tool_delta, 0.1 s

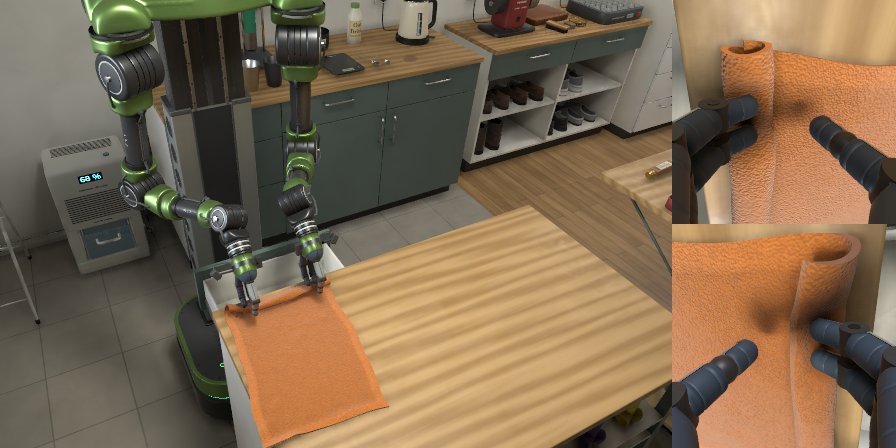R -196 1063 994, 12 96 -24, -44 27 86, 36, tips 0 -27 145, 12 26 147, -12 26 147. L -31 1062 1077, 12 96 -25, 44 -27 -86, 35, tips 0 27 145, 12 -26 146, -12 -26 146. Base. Camera 1901, 1 62 78, 100 -2 0

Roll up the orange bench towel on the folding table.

R500496497517500500500t500501500i500501500m500499500 L500503497483500500499t500500500i500500500m500500500 B500500500
